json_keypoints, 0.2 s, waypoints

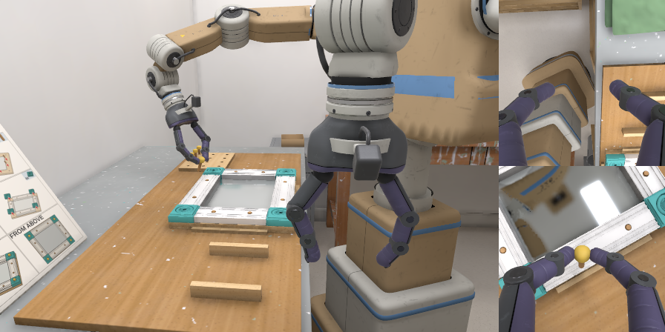R 438 -245 120, -31 43 -85, 82 58 -1, 14, tips 0 -15 147, 0 15 147. L 356 349 169, 0 0 -100, 92 -40 0, 58, tips 0 38 146, 0 -37 146. Base. Camera 540 641 374, -24 -92 -30, -96 26 -3
{"right": {"points": [474.6, -296.6, 221.6, 424.0, -255.1, 119.7, 451.6, -235.7, 119.5], "thumb": [0.0, -15.2, 146.5], "index": [0.0, 15.2, 146.6]}, "left": {"points": [355.7, 350.0, 288.8, 391.7, 333.9, 168.9, 320.1, 364.9, 168.7], "thumb": [0.0, 37.7, 145.9], "index": [0.0, -36.9, 146.5]}, "base": [0.0, 0.0, 0.000]}

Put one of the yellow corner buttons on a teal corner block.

{"right": {"points": [462.6, -326.3, 216.9, 421.0, -268.4, 119.9, 438.8, -259.3, 119.7], "thumb": [0.0, -10.5, 145.0], "index": [0.0, 9.2, 144.6]}, "left": {"points": [355.6, 349.2, 289.3, 391.6, 333.4, 169.5, 320.1, 364.4, 169.2], "thumb": [0.0, 37.0, 145.9], "index": [0.0, -36.6, 146.4]}}
